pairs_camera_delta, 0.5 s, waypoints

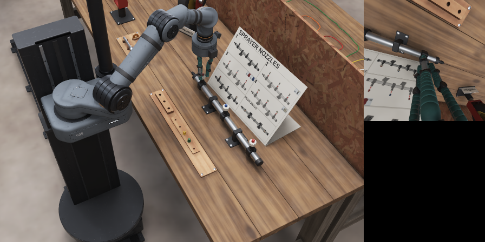R 89 -202 1860, -1 64 77, -100 3 -3, 25. Base. Camera 1426, 0 -64 -77

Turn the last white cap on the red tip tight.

position x=+0 y=+0 z=+0 rotation rx=-0.6 ry=+31.8 rz=+38.2 grip=+11 | base forward=+0 left=+0 turn_left=+0.0
